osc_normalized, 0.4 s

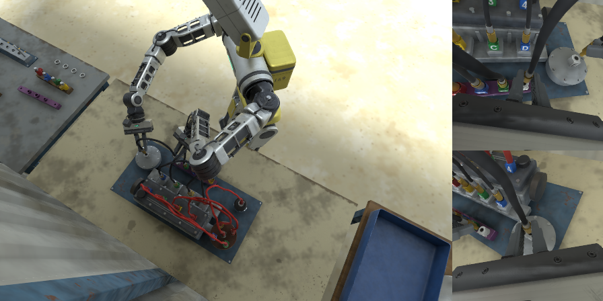R 539 152 123, 10 75 -66, 99 -13 1, 14. L 408 214 102, 65 38 -66, 50 -86 0, 14. Base. Camera 315 673 1176, -10 -37 -92, -97 26 1

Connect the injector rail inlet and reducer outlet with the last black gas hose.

[0.001, 0.005, -0.096, 0.003, 0.012, -0.004, 1.00, 0.003, 0.005, -0.114, 0.007, -0.002, -0.006, 1.00, 0.000, 0.000, 0.000]
